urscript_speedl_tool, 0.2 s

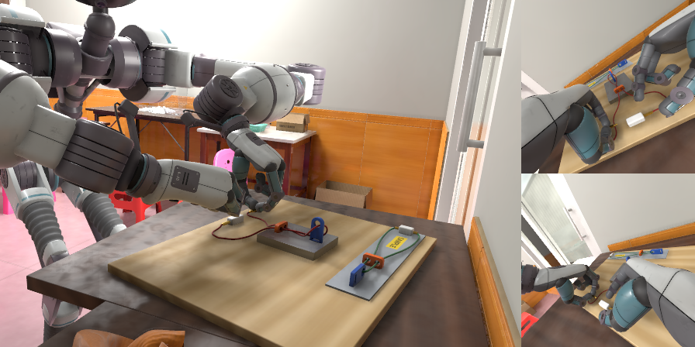R -61 234 720, 18 57 80, 98 -1 -21, 15, tips 22 33 153, 23 83 155, 9 55 93. L 13 274 804, 6 99 -8, -85 9 52, 0, tips 24 -48 133, 28 -66 135, 9 -56 79. Base. Camera 1078, 1 24 97, 100 -6 0

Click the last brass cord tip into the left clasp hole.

speedl(in_tool([-0.002, 0.015, 0.038, -0.36, 0.00, 0.25]), a=5) # right
rq_move(221) # right
set_thumb([0.000, 0.000, 0.000]) # right
set_index([0.000, 0.000, 0.000]) # right
set_middle([0.000, 0.000, 0.000]) # right
speedl(in_tool([-0.032, 0.008, -0.052, 0.00, 0.00, 0.00]), a=5) # left
rq_move(255) # left
set_thumb([0.000, 0.000, 0.000]) # left
set_index([0.000, 0.000, 0.000]) # left
set_middle([0.000, 0.000, 0.000]) # left
set_base([0.000, 0.000, 0.00])
